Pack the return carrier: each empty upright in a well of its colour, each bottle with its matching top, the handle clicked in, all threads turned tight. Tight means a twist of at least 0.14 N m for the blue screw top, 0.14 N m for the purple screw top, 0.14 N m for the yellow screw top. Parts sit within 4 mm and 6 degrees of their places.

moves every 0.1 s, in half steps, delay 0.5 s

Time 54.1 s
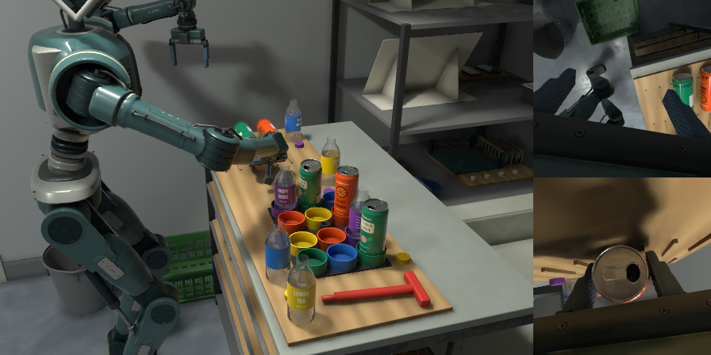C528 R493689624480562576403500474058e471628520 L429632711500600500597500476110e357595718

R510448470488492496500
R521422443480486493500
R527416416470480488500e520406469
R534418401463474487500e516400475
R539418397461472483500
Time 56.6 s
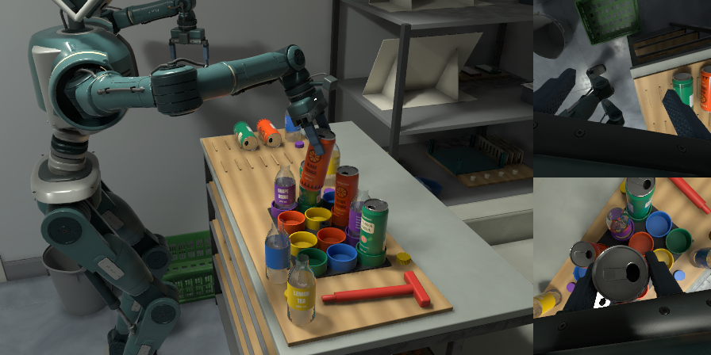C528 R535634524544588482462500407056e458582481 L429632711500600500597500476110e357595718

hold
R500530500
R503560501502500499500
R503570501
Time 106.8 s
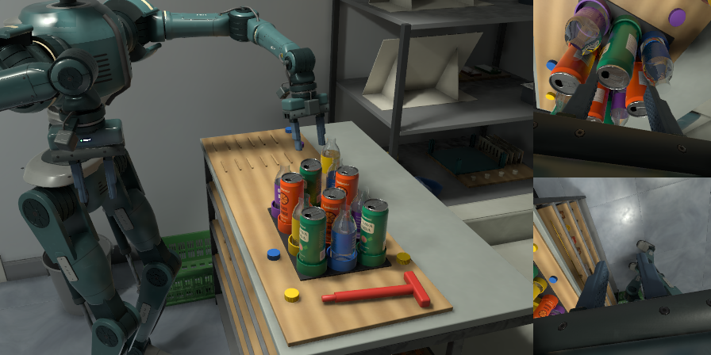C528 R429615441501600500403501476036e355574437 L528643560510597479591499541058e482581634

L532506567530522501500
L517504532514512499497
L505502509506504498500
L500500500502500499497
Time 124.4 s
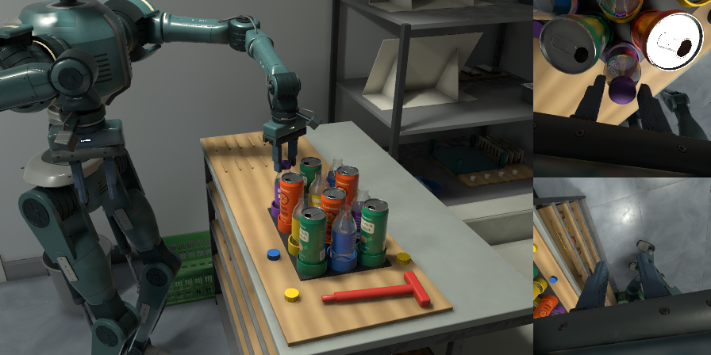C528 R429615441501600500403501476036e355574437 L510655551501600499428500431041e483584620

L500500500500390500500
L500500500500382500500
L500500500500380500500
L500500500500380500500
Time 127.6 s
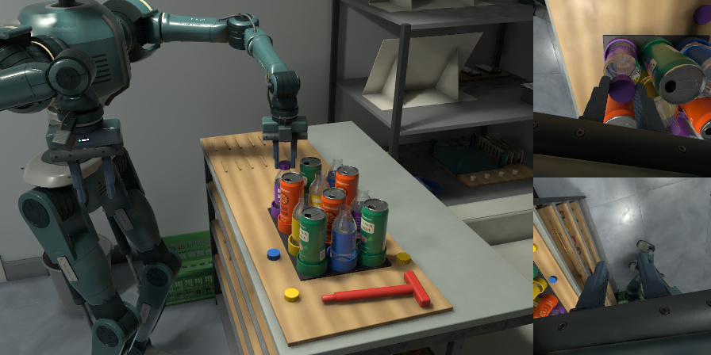C528 R428615441501600500403501476036e355574437 L510654551501600498600499491030e483583620

L498532507502614499500
L498532507502614499500
L498532507502612499500
L498532507503602501500
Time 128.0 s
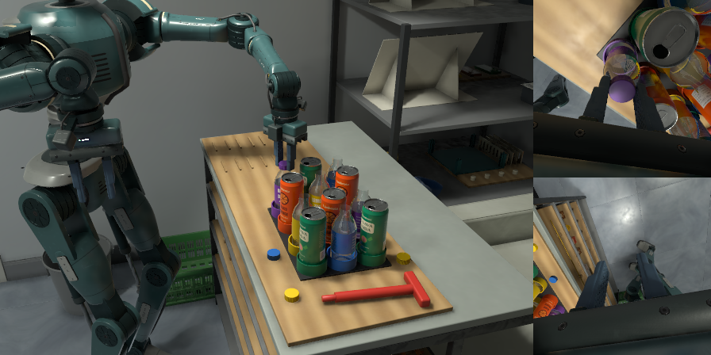C528 R428615441501600500403501476036e355574437 L510654551500600498563498422030e483583620

L498532507503588501500
L498532507503574501500
L498532505503562501500
L498532507503538501500
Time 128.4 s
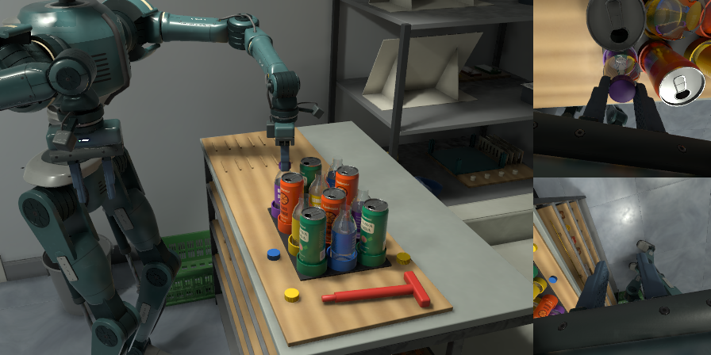C528 R428615441501600500403501476036e355574437 L510654551501600498489498401030e483583620

L498532507503518501500
hold
hold
L498518505
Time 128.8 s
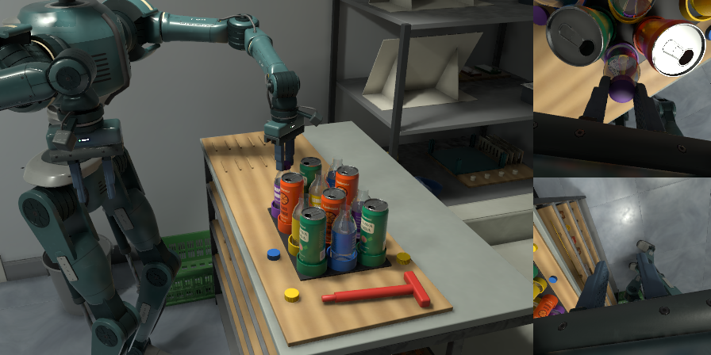C528 R428615441501600500403501476036e355574437 L510654551501600498437499423030e483584620

L499506503503502501511
L499504503
hold
hold
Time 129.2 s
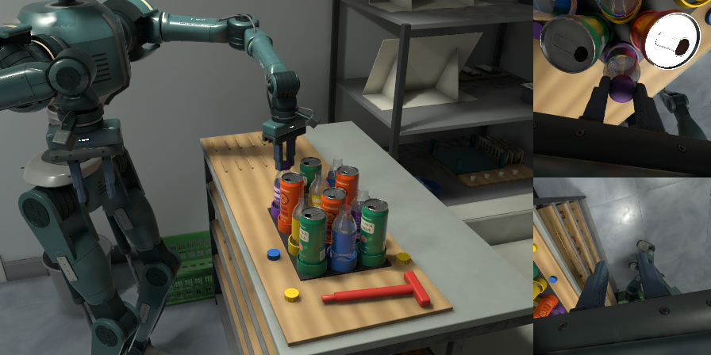C528 R428615441501600500403501476036e355574437 L510654551501600498428499430030e483584620

L501492502
L502462510500492500500
L501432525500480500503
L503436557500456500500e497460559
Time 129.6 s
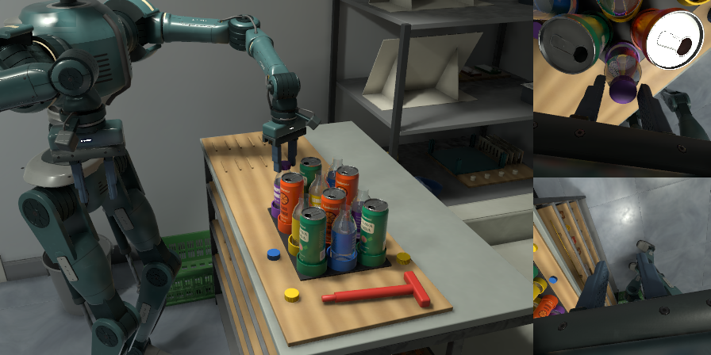C528 R429615441501600500403501476036e355574437 L510655551501600499428500431041e483584620

L504466587501434502500e493470580
L508500609501418502500
L506522616500410500500
L506532620500408500500
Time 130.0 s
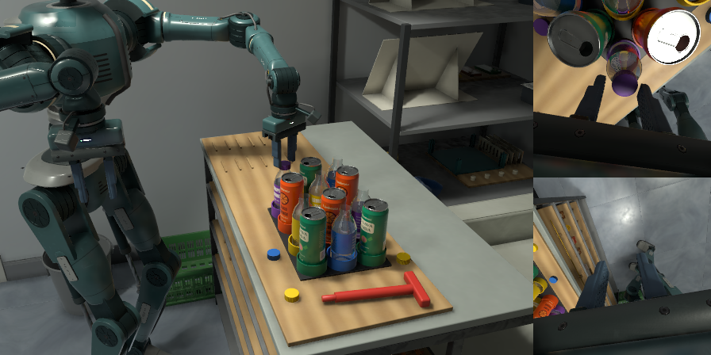C528 R429615441501600500403501476036e355574437 L510650553501600499431500428041e483582621

L506534620500408500500
L506534620501406502500
L505534618501406502500
L505534618500406500500
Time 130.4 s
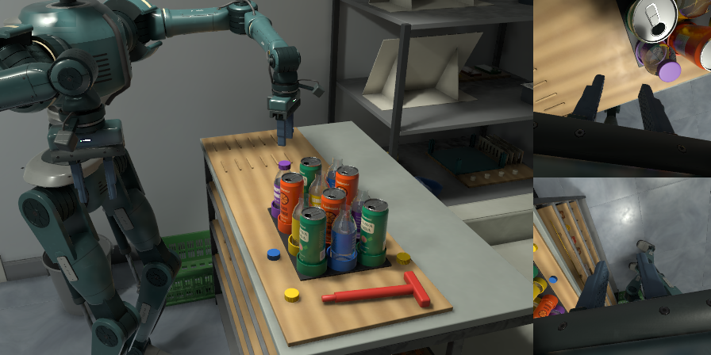C528 R429615441501600500403501476036e355574437 L511644571501600499473499404044e482576637

L506534620500408500500e454504569
L506534620500408500500
L508532619500406500500
L506534620501406502500
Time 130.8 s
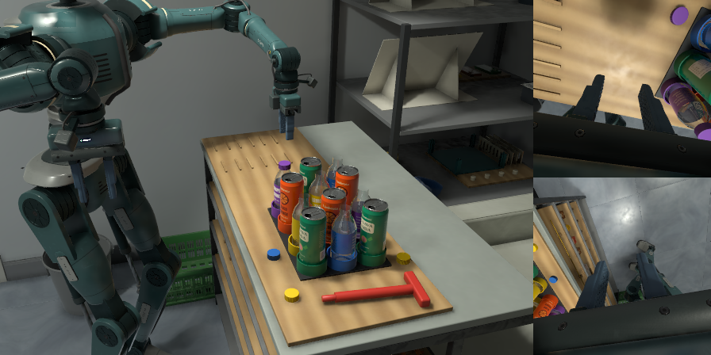C528 R429615441501600500403501476036e355574437 L513651596501600499539499408044e475579657

L506534620501408502500
L505534618500408500500
L507534617502408499500
L508534619502408499500
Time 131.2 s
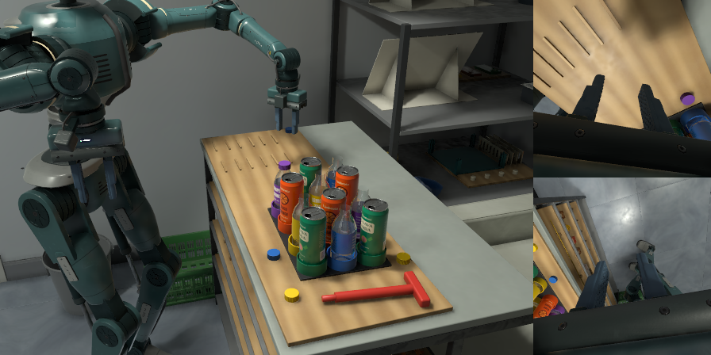C528 R429615441501600500403501476036e355574437 L514658621501600499588499452044e465580672

L508532619500406500500
L505532618500408500500
L506532620500408500500e493504505
L506534620500408500500e501504497
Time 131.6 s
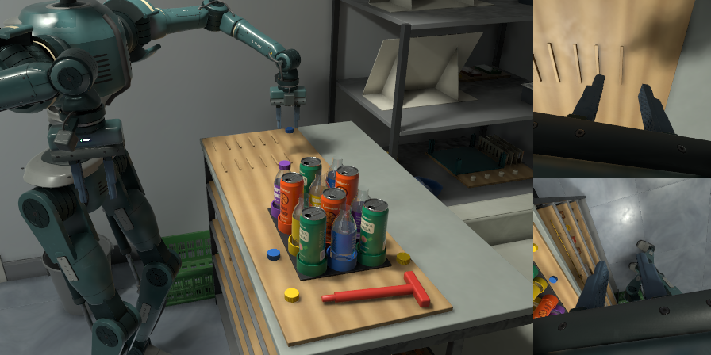C528 R429615441501600500403501476036e355574437 L515665646501600499598500517044e455583681

L508532615502410499500
L505532597503424501500
L506528575502440499500
L502516544502466499500
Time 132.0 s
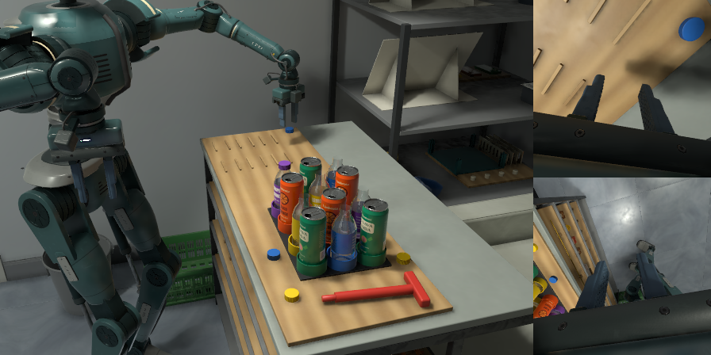C528 R429615441501600500403501476036e355574437 L516672671500600499566501575044e450585685

L500506517
L500500500500500500500
hold
hold
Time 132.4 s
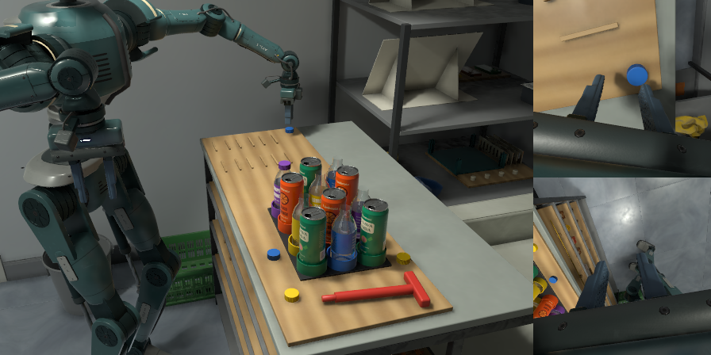C528 R429615441501600500403501476036e355574437 L518679693500600499512501599044e452587683

hold
hold
L502524499
L502548499
L502552499
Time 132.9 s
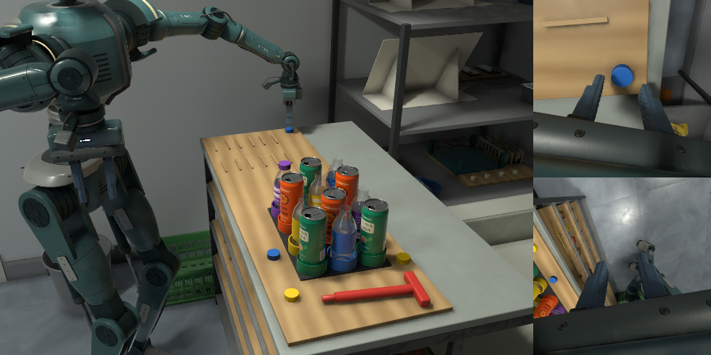C528 R429615441501600500403501476036e355574437 L518680697501600499502501600044e454589682

L500538500500500500496
L500520500
L500508500500500500496
L501500502500500500496
L500500500500500500496
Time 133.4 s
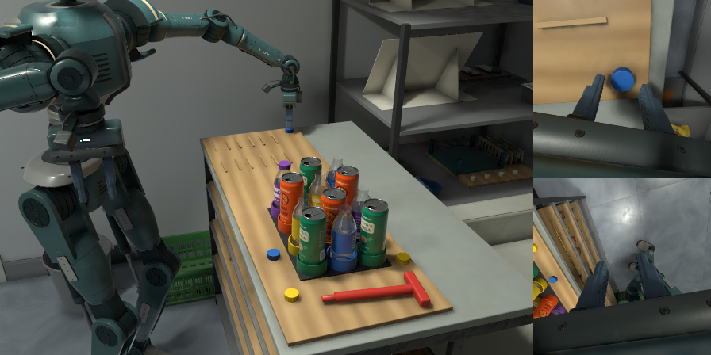C528 R429615441501600500403501476036e355574437 L518685696501600499502501600044e456592680

L500500500500500500496
L500500500500500500496
L500500500500500500496
hold
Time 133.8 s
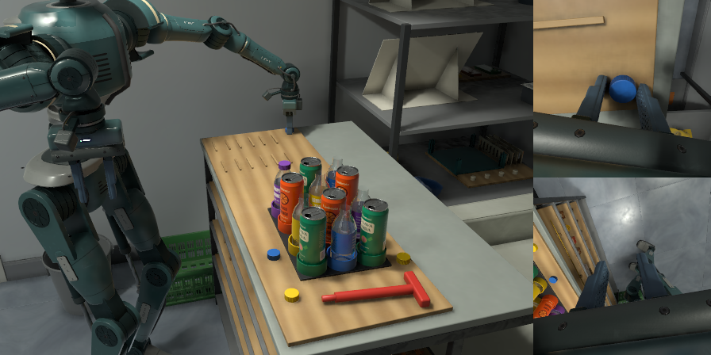C528 R429615441501600500403501476036e355574437 L518691697500600499502501600039e457596677

L500500500500500500496
L500500500500500500496
hold
L500500500500500500505
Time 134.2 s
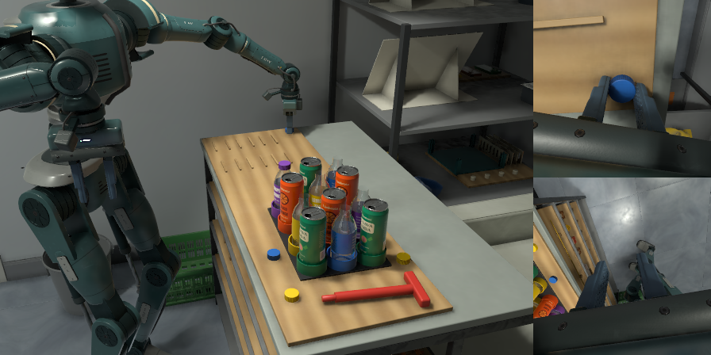C528 R429615441501600500403501476036e355574437 L518691697500600499502501600031e457596677

hold
hold
L500476500
L500454500
L500462500
L500486500
L500500500
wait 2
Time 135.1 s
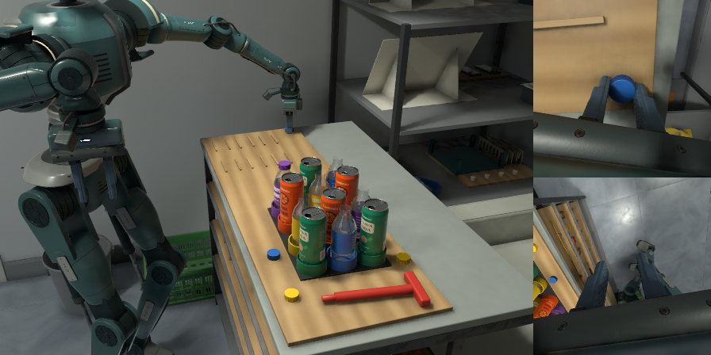C528 R429615441501600500403501476036e355574437 L518689696500600499502501600030e457595678

B502497500
B505492500
B509487500
B513481500
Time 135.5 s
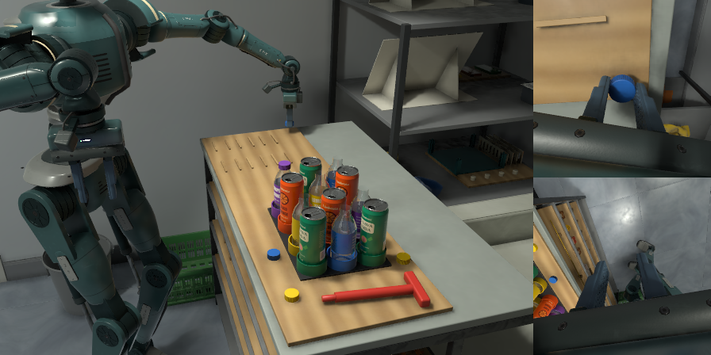C528 R429615441501600500403501476036e355574437 L518684697500600499502501600030e455592680

B517476501
B520471501
B522468500
B524466500
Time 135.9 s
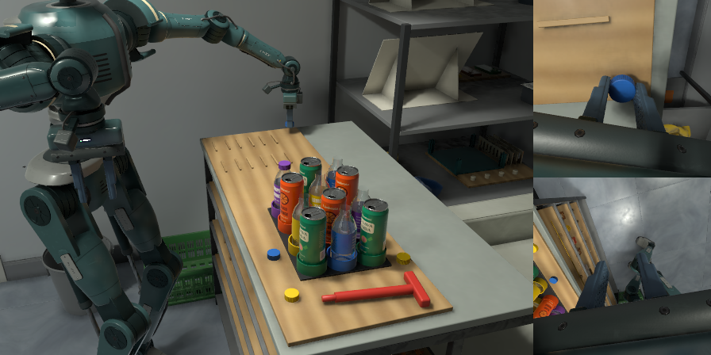C528 R429615440501600500403501476036e355574435 L519684695500600499502501600030e456592679

B525464500
B526462501
B525462501
B525463501
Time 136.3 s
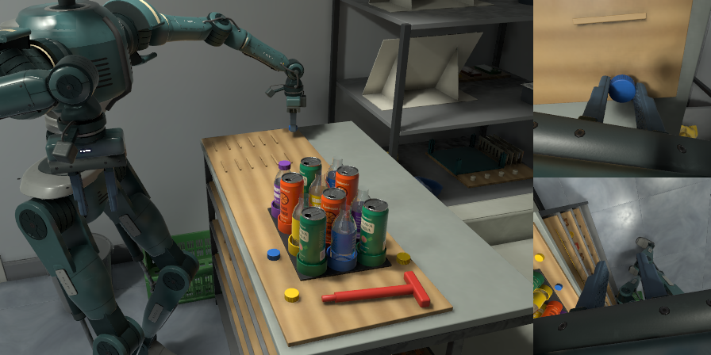C528 R433615429501600500403501476036e359574424 L522684684500600499502501600030e459592668

B524464500
B523467500
B521471500
B518474500
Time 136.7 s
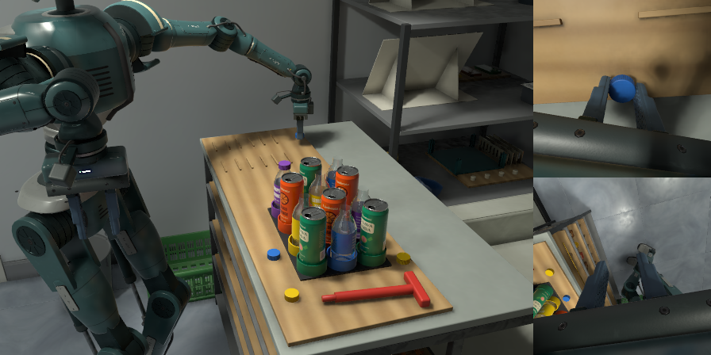C528 R438615411501600500403501476036e364574407 L527684667500600499502501600030e464592650

B514479500
B511484500
B507489500
hold
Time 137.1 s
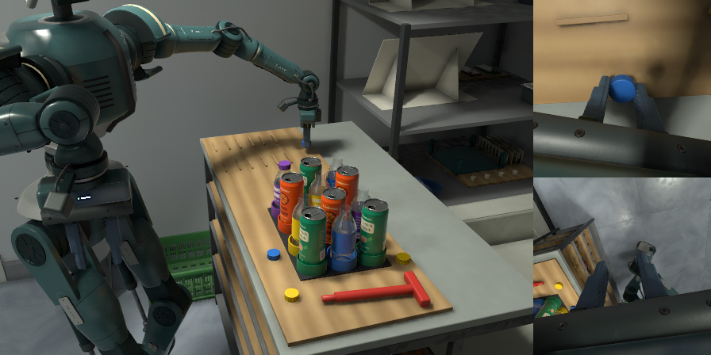C528 R443615394501600500403501476036e369574389 L532684649500600499502501600030e469592633

hold
hold
hold
hold
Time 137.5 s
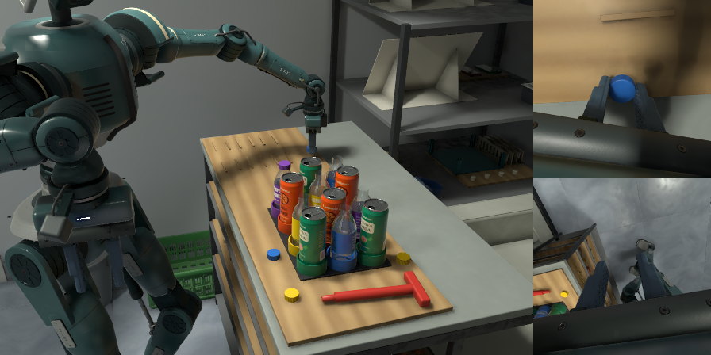C528 R447615383501600501403501476036e373574379 L535684639500600499502501600030e472592622

hold
hold
hold
L505480464500476500500
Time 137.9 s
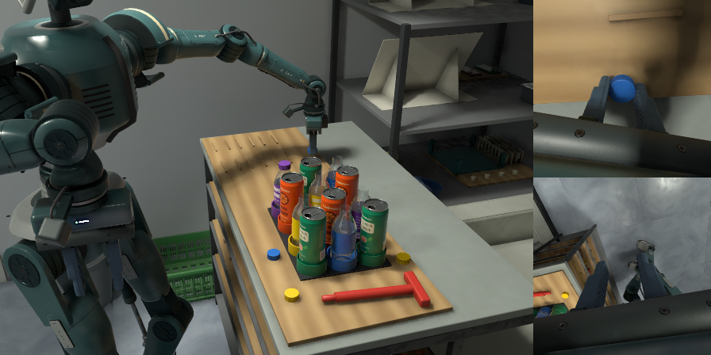C528 R447615382501600500403501476036e373574377 L535684638501600499502501600030e472592621

L510460425500450500500
L514444398500432500500
L513440390501424502500
L514436383501420502500
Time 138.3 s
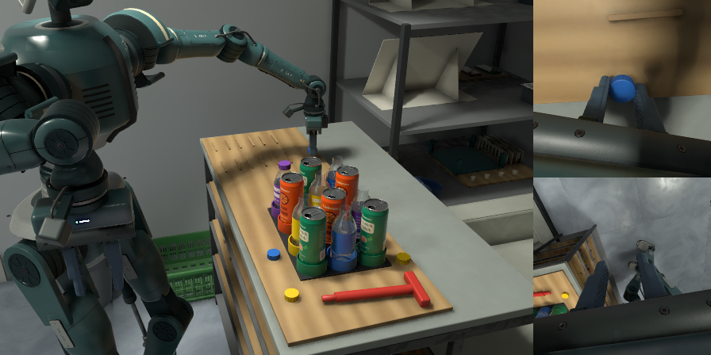C528 R447615382501600500403501476036e373574377 L535684638500600499502501600030e472592621

L514436383500420500500
L516436382500420500500
L514438383500420500500
L516436382500418500500e537478468
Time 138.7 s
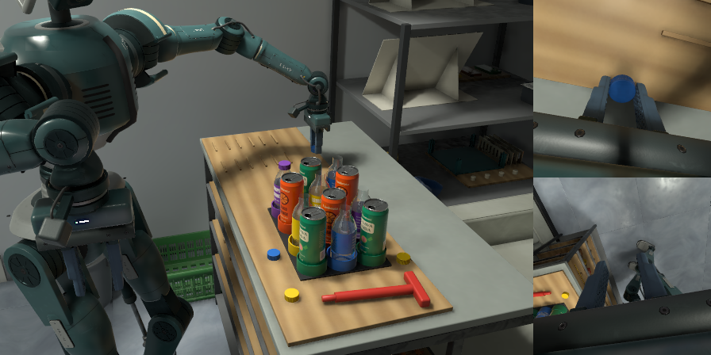C528 R447615382501600500403501476036e373574377 L537675622501600499466501594030e470587623

Re499496503 L514436383500418500500e540474461
L515438385498420501500
L514444387498422501500
L513450401500432500500
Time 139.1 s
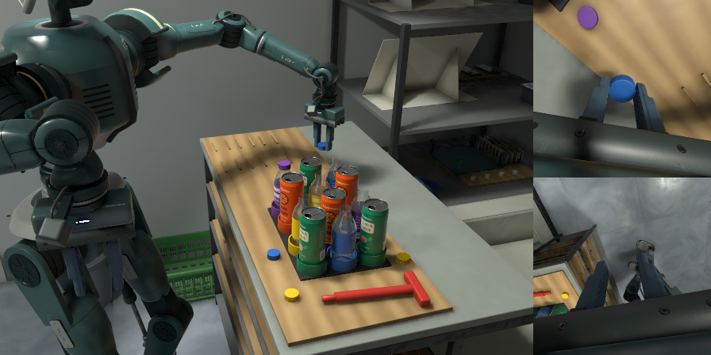C528 R447615382501600500403501476036e373574377 L540662598501600500421501561030e472582622

L508464422501446502500
L505480457498468501500
L503494486
L500500500500498500500
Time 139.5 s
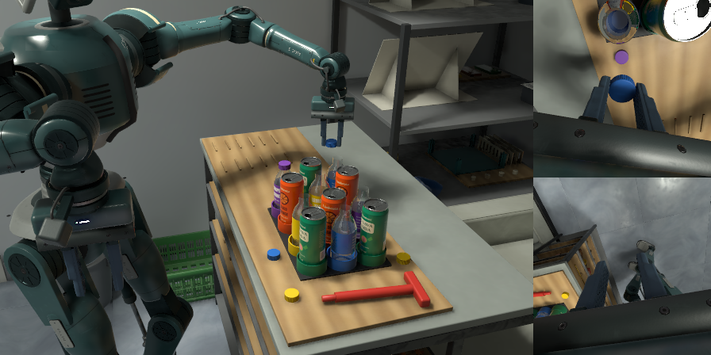C528 R447615382501600500403501476036e373574377 L543649573501600500400501508030e480577615

L500502500
hold
L500504500
L500524500
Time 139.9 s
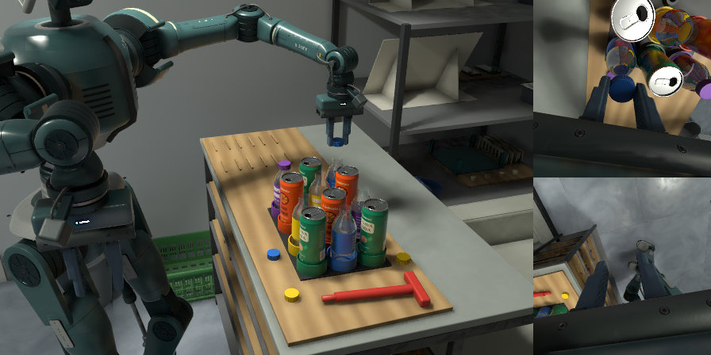C528 R447615382501600500403501476036e373573377 L545642560500600500403500476030e487575606

L502542499
L502546499
L503536501499500498500
L501530502
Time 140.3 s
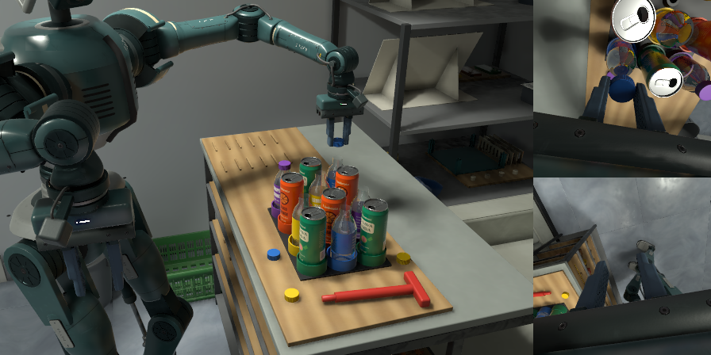C528 R447615382501600500403501476036e373573377 L545642560500600500403500476030e487575606

L500524500
L500516500
hold
hold
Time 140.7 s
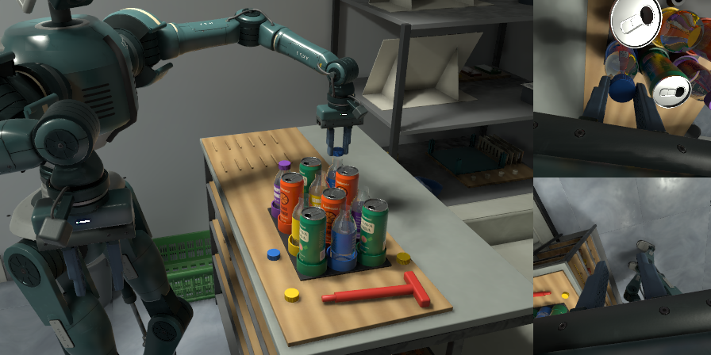C528 R447615382501600500403501476036e373573377 L545650559500600500403500476030e488577605

hold
L498512501501528502490
L499518503501560502500e503502497
L499522503500592500500e503502497
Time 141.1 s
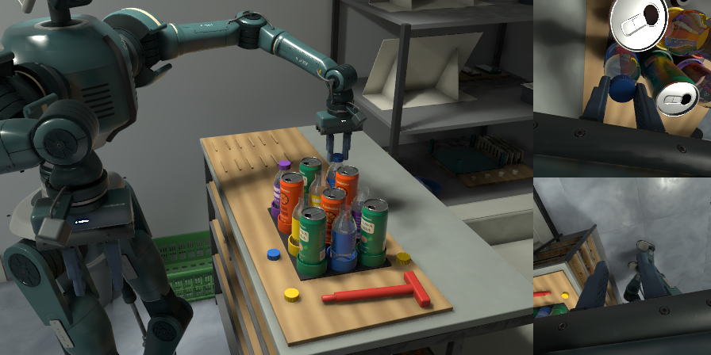C528 R447615382501600500403501476036e373573377 L545653560501600500403501476030e488579605

L497526503501610502500
L497528503501620502500
L499528503501622502500
L499528503501624502500
L499528503503624501500
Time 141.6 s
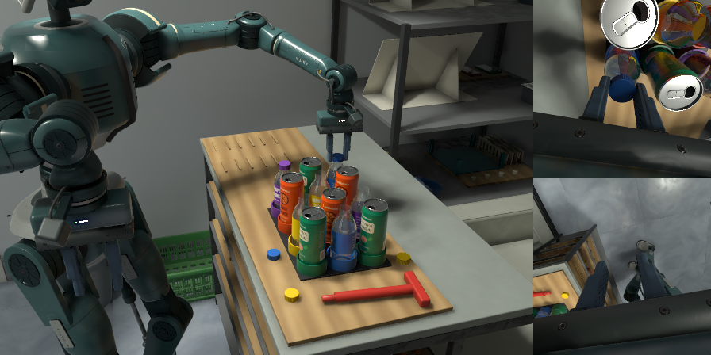C528 R447615382501600500403501476036e373574377 L545653560501600499400501495030e488579605

L499528503502622499500
L499528503500622500500e500504500
L499528503501622502500
L499528503501622502500
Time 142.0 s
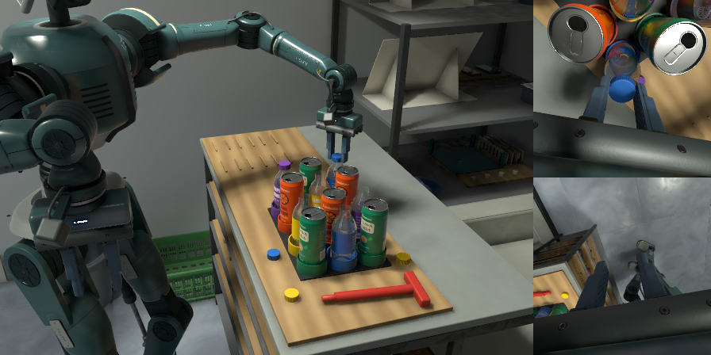C528 R446615382501600500403501476036e373574377 L545654560501600499428501569030e488579605

L499528503501622502500
L499528503501622502500
L499528503503622501500
L499528503502624499500e500504500
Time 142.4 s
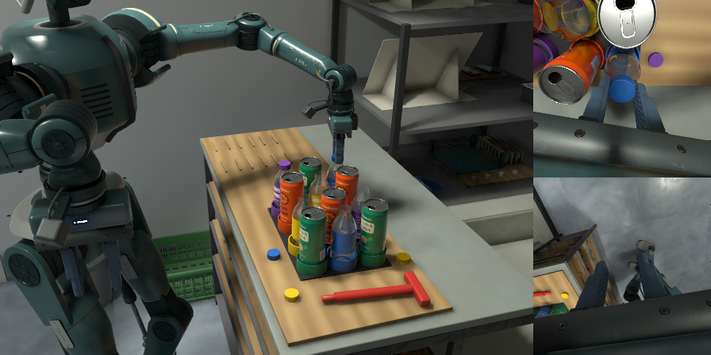C528 R446615382501600500403501476036e373573377 L545654560502600499506501600030e488580605

L499528503500624500500
L498526501501622502500
L498526501503622501500
L498526501501622502500
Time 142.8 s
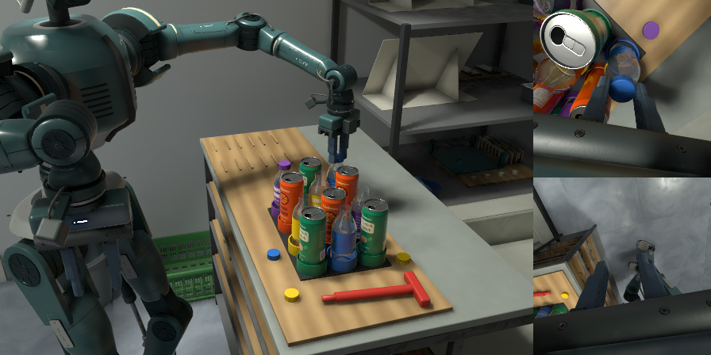C528 R446615382501600500403501476036e373573377 L546654560501600499580500560030e488580605

L498528501501622502500
L496526501500622500500e500502500
L496526501500624500500
L498522501501620502500
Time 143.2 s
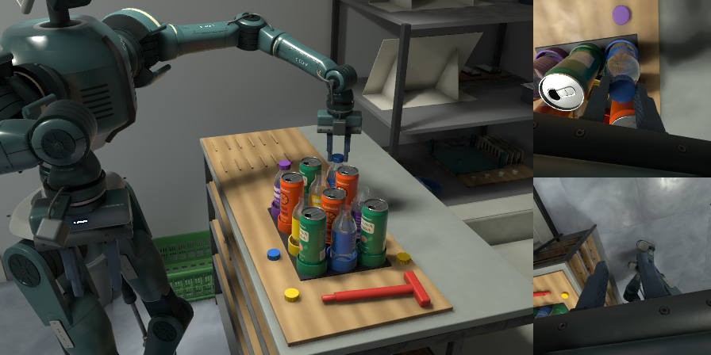C528 R446615382501600500403501476036e373574377 L546654560501600499598499478030e488580605

L498514501501600502500
L497508499501574502511
L497506499500540500500
hold
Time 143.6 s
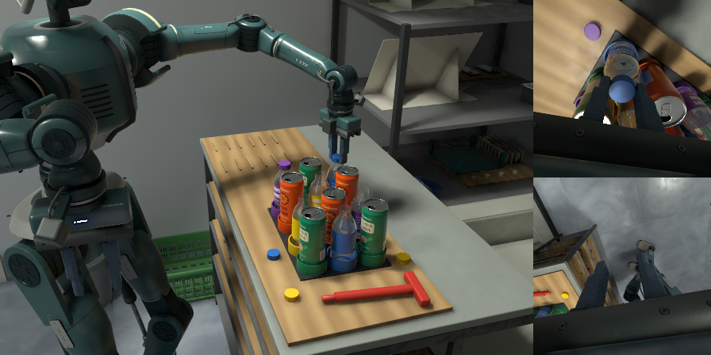C528 R446615382501600500403501476036e373573377 L546654559501600499547499412030e488581605

L500496500500502500500
L500498500500494500500
L500500500500466500500
L500500500500434500500
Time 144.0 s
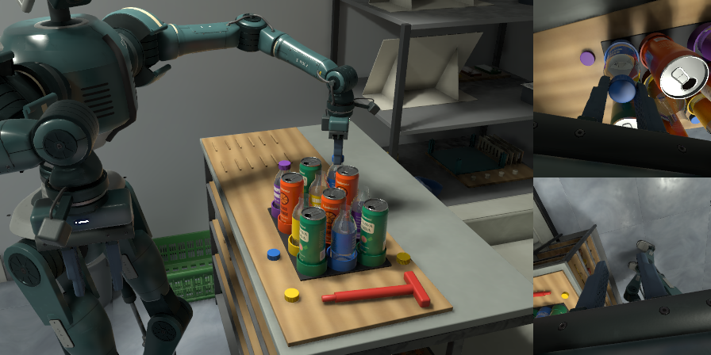C528 R447615382501600500403501476036e373573377 L545655560500600500478500402036e488581605

L500500500500406500500
L500500500500388500500e502492499
L500500500500380500500
L502498499500380500500
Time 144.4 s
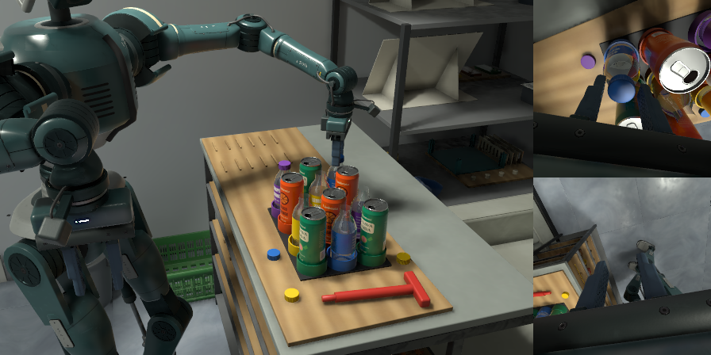C528 R447615382501600500403501476036e373573377 L545655559501600500473500404041e488581605

L500498500500380500500
L500500500500380500500
L500500500500380500500
L500500500500380500500
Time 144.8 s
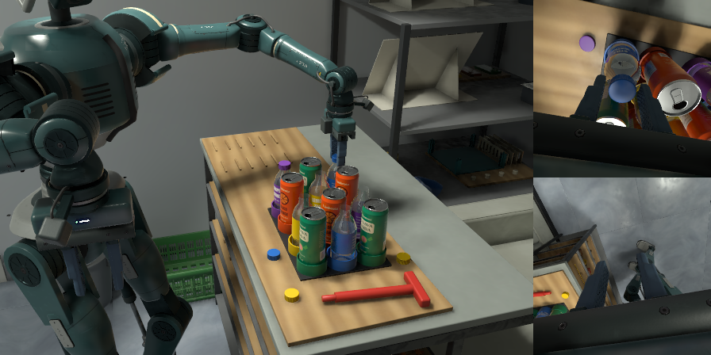C528 R447615382501600500403501476036e373573377 L545655559501600500534499406041e488581605

L500500500500380500500e500494500
L501500502500380500500
L500498500500380500500
L500500500500380500500
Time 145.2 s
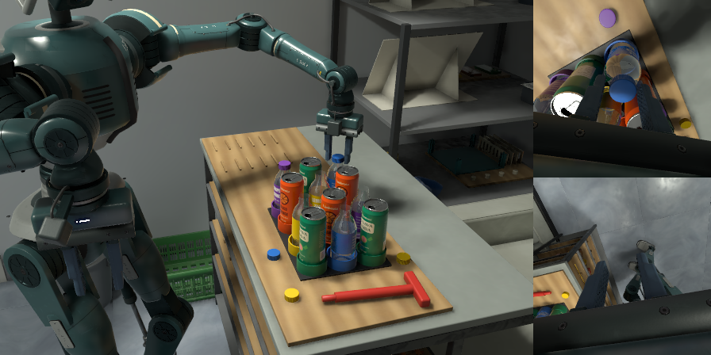C528 R447615382501600500403501476036e373574377 L545654559501600499593499464041e488580605

L500500500500380500500
L500500500500384500500e502496499
L500500500500408500500
L500498500500438500460
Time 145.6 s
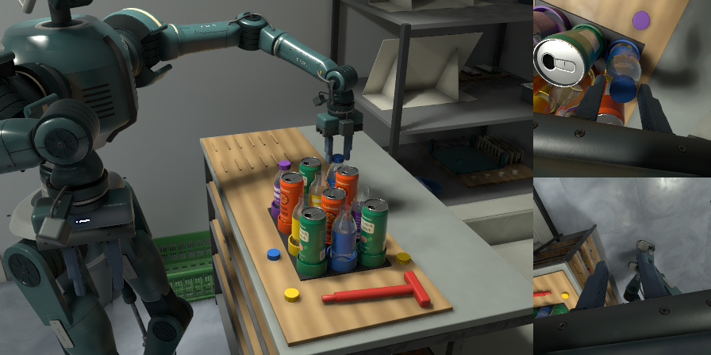C528 R447615382501600500403501476036e373573377 L546654559501600499588500547041e488580605

L500500500500468500500
hold
hold
L500502500500504500500
